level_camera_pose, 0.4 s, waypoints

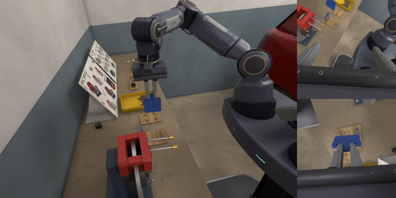R -12 326 510, 1 100 0, -100 1 -8, 13. L 229 140 206, -25 63 74, 83 -24 49, 110. Base. Camera 1400, -4 56 83, 100 7 0
R497582378501600500400501492013 L557535301475563574583476549110 B500500500

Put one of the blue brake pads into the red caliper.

R494569367500600500414500449000
